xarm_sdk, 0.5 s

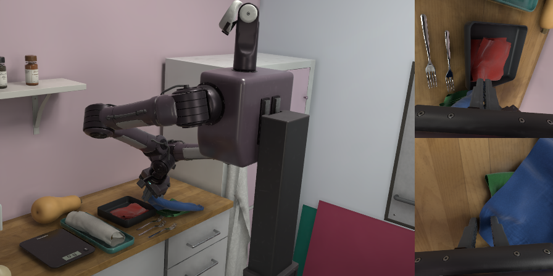R 526 -114 900, -10 1 -100, -100 1 10, 23. L 458 21 985, 53 -10 -84, 84 2 53, 2. Base. Camera -739 1156 1708, 60 -75 -27, -77 -64 6
right.set_servo_cartesian([525.9, -114.0, 900.5, 174.3, 0.4, -90.4])
right.set_gripper_position(180)
left.set_servo_cartesian([458.2, 21.0, 984.6, 147.5, 5.7, 88.0])
left.set_gripper_position(14)
base.move(0.0, 0.0, 0.0)

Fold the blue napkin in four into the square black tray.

right.set_servo_cartesian([525.2, -114.2, 897.4, 174.4, 0.4, -90.4])
right.set_gripper_position(149)
left.set_servo_cartesian([458.1, 21.0, 984.6, 147.5, 5.7, 88.0])
left.set_gripper_position(20)
